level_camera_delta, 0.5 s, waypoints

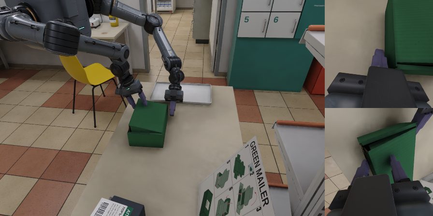R -134 614 906, 35 94 -6, 92 -35 -17, 53. L 25 679 911, -15 57 -80, -98 0 19, 0. Base. Camera 722, -2 58 82, 100 3 0

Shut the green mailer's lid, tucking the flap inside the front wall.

R496519502504500525499 L500500500500500500501
